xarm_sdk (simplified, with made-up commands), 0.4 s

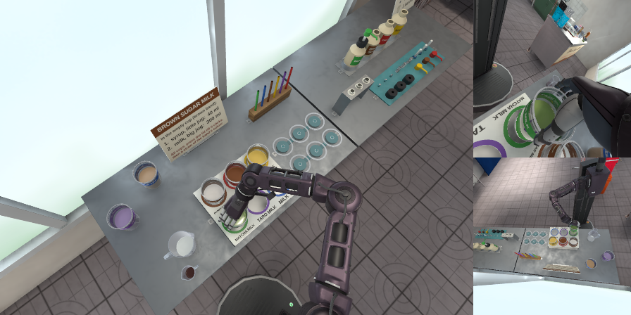R 392 -303 217, -1 0 -100, 1 100 0, 81, tips 9 -7 103, 18 98 100, 3 89 104, -13 85 101, -24 95 80. Base. Camera 308 -147 1186, 20 -32 -93, -82 -58 2
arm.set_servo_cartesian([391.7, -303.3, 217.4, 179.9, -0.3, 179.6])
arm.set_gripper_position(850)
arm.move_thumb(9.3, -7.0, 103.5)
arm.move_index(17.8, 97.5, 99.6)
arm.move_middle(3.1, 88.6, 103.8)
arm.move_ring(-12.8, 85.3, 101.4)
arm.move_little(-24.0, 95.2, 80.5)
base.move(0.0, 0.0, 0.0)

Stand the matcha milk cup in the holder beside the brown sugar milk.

arm.set_servo_cartesian([390.4, -304.5, 165.0, 180.1, 0.4, 179.8])
arm.set_gripper_position(760)
arm.move_thumb(7.8, 5.8, 105.9)
arm.move_middle(3.7, 79.6, 104.5)
arm.move_ring(-12.5, 77.6, 103.1)
arm.move_little(-23.7, 96.3, 79.4)
